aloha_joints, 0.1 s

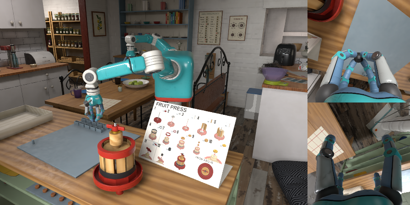R joints 103 78 -82 114 -67 90 147, 394 -281 319, 0 0 -100, 0 100 0, 126, tips 0 -73 123, 72 0 123, 0 72 123, -72 0 123. L joints 71 107 -85 90 -72 75 42, 352 629 204, 1 0 -100, 69 73 1, 16, tips 0 14 123, 15 0 122, 0 -16 123, -15 0 123. Torso joints 512. Base. Camera -94 1620 632, 15 -94 -31, -99 -15 0
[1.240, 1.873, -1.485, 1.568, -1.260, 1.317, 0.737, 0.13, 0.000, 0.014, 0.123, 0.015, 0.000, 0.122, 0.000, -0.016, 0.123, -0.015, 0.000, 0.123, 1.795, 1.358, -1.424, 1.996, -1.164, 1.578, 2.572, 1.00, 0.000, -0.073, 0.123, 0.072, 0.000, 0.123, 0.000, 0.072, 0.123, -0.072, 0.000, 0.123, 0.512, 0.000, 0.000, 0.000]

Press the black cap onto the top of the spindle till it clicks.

[1.243, 1.953, -1.467, 1.510, -1.229, 1.392, 0.746, 0.01, 0.000, 0.001, 0.117, 0.000, 0.000, 0.115, 0.000, 0.001, 0.114, 0.001, 0.000, 0.114, 1.795, 1.358, -1.423, 1.996, -1.164, 1.578, 2.572, 1.00, 0.000, -0.073, 0.123, 0.072, 0.000, 0.123, 0.000, 0.072, 0.123, -0.072, 0.000, 0.123, 0.512, 0.000, 0.000, 0.000]
